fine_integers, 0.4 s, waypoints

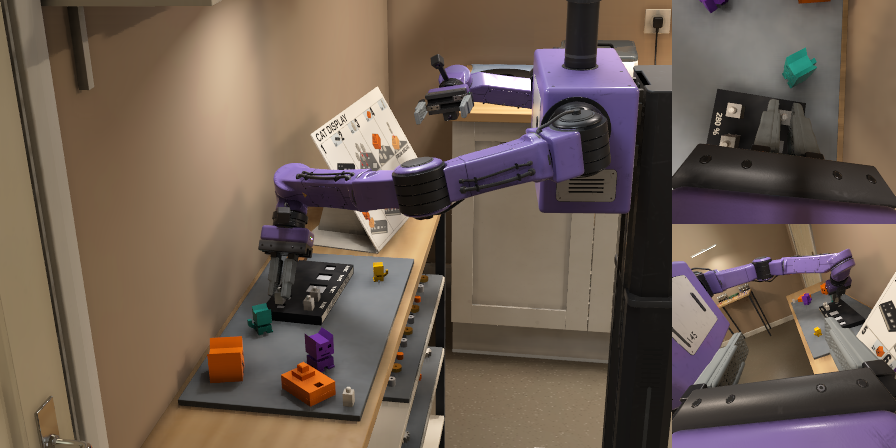R 326 -219 273, 15 99 -7, 97 -16 -19, 94. L 618 266 63, 9 58 -81, 99 -16 0, 15. Base. Camera 260 1917 893, 13 -91 -38, -99 -13 -4
32608,-21935,27334,-14517,-10237,-11523,9400,61776,26614,6329,-20259,-17257,-6503,1500,0,0,0

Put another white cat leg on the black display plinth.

32603,-21921,27341,-14517,-10240,-11524,9400,61786,26620,5372,-20259,-17255,-6504,723,-1,1,-4
